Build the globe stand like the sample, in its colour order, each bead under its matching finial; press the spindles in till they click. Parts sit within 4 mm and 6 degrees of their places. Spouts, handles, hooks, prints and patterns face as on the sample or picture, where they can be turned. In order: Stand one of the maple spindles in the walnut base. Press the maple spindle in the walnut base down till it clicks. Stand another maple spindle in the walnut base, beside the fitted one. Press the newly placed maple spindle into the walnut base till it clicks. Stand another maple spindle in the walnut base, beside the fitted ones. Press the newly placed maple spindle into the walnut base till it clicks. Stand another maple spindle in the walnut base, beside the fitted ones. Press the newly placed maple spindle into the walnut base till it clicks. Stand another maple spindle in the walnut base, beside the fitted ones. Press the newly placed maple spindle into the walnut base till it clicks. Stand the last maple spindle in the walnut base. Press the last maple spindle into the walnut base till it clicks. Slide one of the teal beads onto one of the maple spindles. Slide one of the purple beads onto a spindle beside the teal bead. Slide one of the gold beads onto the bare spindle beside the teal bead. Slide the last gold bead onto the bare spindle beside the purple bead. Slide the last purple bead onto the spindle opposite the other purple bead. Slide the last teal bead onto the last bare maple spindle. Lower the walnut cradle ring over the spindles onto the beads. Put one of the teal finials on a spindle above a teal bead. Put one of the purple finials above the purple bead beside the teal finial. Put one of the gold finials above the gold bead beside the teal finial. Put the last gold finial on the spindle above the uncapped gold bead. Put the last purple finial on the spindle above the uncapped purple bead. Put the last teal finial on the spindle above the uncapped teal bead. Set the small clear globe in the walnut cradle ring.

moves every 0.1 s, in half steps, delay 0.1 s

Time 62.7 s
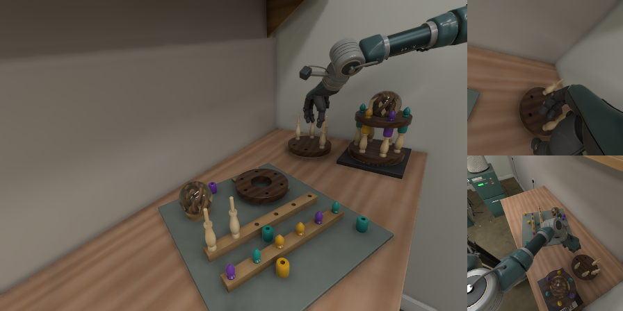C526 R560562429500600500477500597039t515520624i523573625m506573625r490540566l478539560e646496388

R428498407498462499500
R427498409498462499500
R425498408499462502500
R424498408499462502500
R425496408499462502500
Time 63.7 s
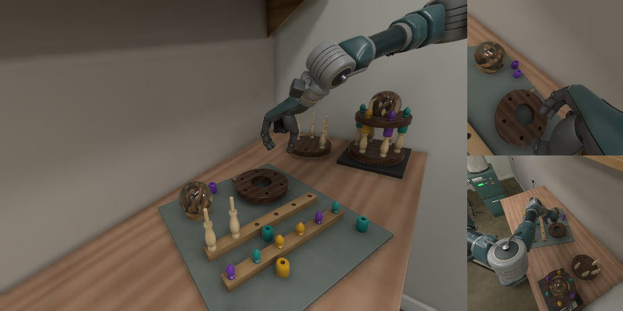C526 R523561383501600500422500563039t515520624i523573625m506573625r490540566l478539560e620496393

R427498409500462500500e423498495
R428496407500462500500e418500491
R425496408499464502500e419500489
R428496412499464502500
R436498420499464502500
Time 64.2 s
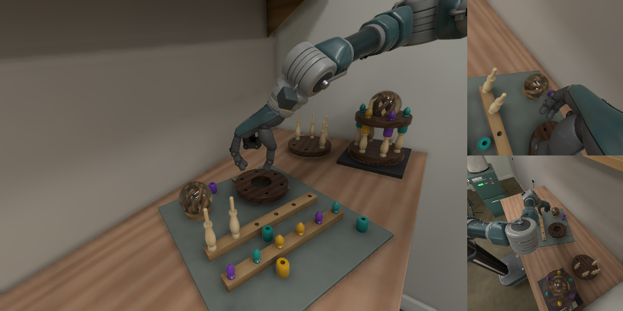C526 R505561361500600500406500534039t515520624i523573625m506573625r490540566l478539560e600495391

R448504432500468500500
R464518453500480500500
R480524471
R492518488
hold
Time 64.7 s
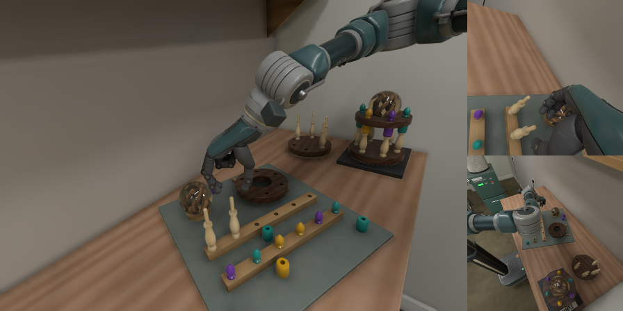C526 R493564347501600500401501513039t515520624i523573625m506573625r490540566l478539560e586497387

hold
hold
R501516498t500504500i500497500m500496500
R501534498i500496500
R503550499502500501500t500504500m500496500
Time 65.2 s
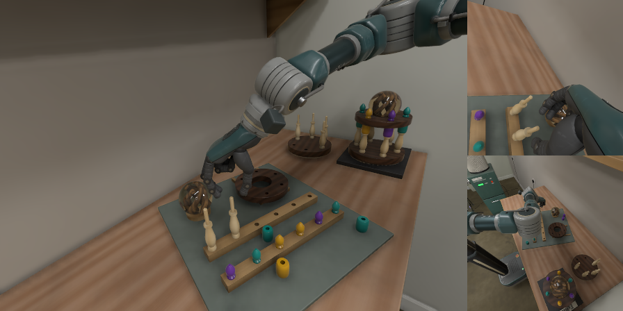C526 R493566346500600500401500513035t515522624i523572625m506571625r490540566l478539560e586498387

R503550499t500504500i500496500m500496500
R501546498i500496500m500496500
R501538498t500503500i500496500m500496500
R501524498t500503500i500496500m500496500
Rt500504500i500496500m500496500
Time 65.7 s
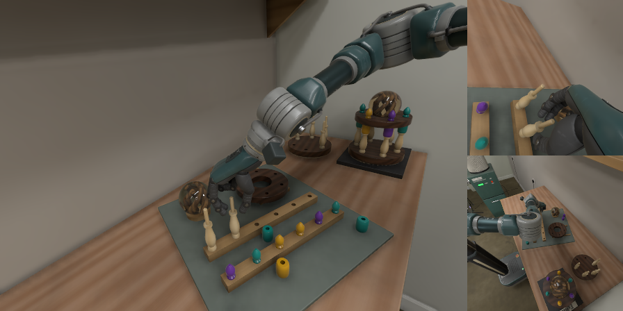C526 R493578347500600501401500513024t515526624i523566625m506565625r490540566l478539560e585505386

Ri500496500m500496500
Rt500504500i500496500m500496500
Rt500504500i500496500m500496500
Rt500504500i500496500m500496500
Rt500499500i501500500m500496500
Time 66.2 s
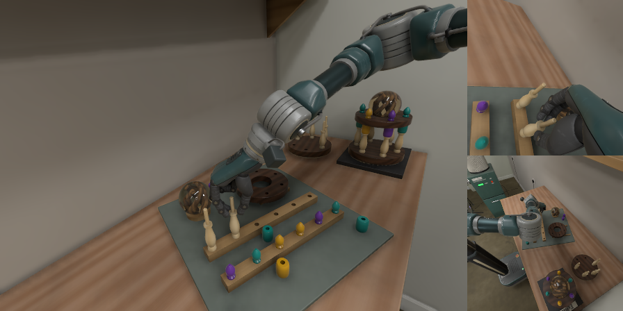C526 R493578347500600501401500513013t515531624i523560625m506559625r490540566l478539560e585505386

Ri500501500m500495500
Rt501505499i500498499m500499499
R500492496t501512497i499495498m500499498r500500497l501500498
R500480496t501511498i499495499m500500499
R501466498t501509498i499494499m500498499r500500497l501501497
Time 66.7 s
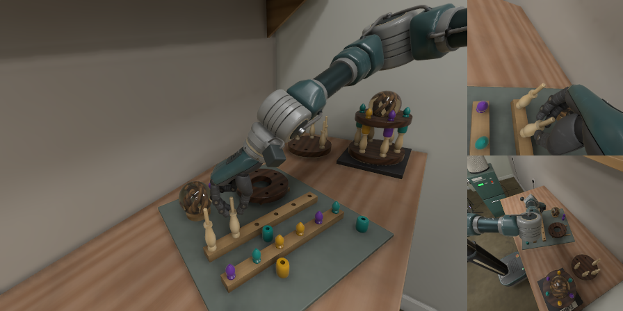C526 R493577347500600501401500513010t515533624i524560625m506557624r490540565l479539559e585505386

R502458501t501509498m500497499r500500497
R508454510500504500500i499493497r500500497l501500497
R517454525500508500500t501509497i498493497r500500497l500500498
R528464550500518500500r500500497l500500498e541472517
R539480573500530500500t502510497r500501497l500500498
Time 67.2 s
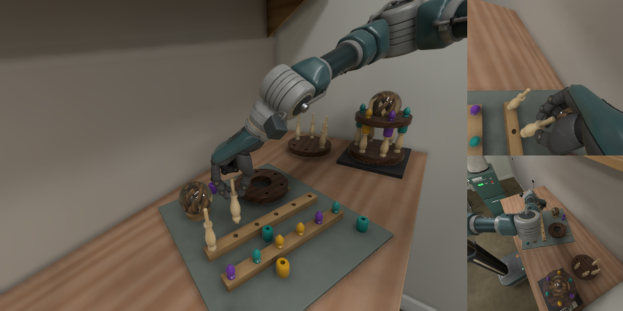C526 R495567351500600501401499517010t515534624i524560625m506556625r490540560l479540555e588500387

R550494587500538500500m500497499l500501498
R555496596500540500500i499492498r500501498l500501498
R558500599501540498500r500501498l500501498
R556500603501540498500t501511497
R556500603501538498500r499501499l500501499
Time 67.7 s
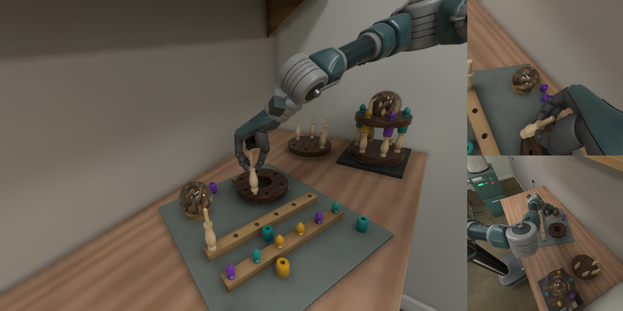C526 R508565374500600500412500548010t515534624i524560626m506556625r490542557l478541552e603498392

R557498601500538500500r499501499e556496504
R558498599500540500500t502511496m500496498e552496502
R557498601502540501500e548498500
R557500601501540498500t502512496i498491497r500501500e542502500
R556496603501540498500e536498499
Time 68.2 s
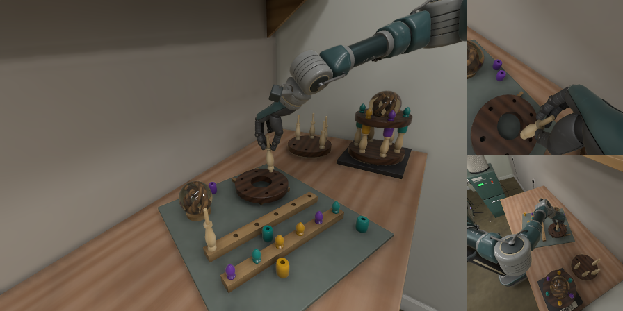C526 R522565401500600500433499574009t515534624i524560626m507556624r490542556l478542551e618497393

R557496601500540500500e534498498
R557496601502540501500m499496498e525498498
R558498599502540501500
R557498601503540499500
R557498601501538498500
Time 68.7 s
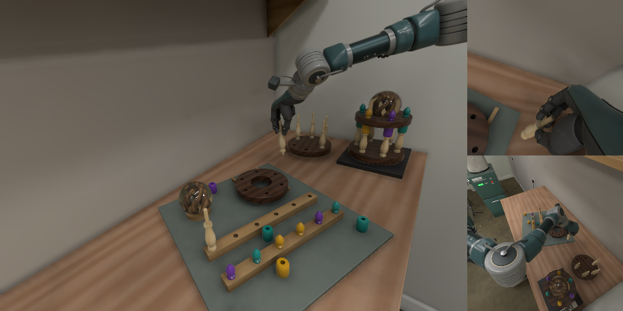C526 R536565427500600500463500593009t515534624i524560626m506556624r490543556l478542551e625497393

R557496601500538500500
R557496601500540500500
R557498601502540501500
R550502587503536499500i498490496m500498499
R539510569503530499500
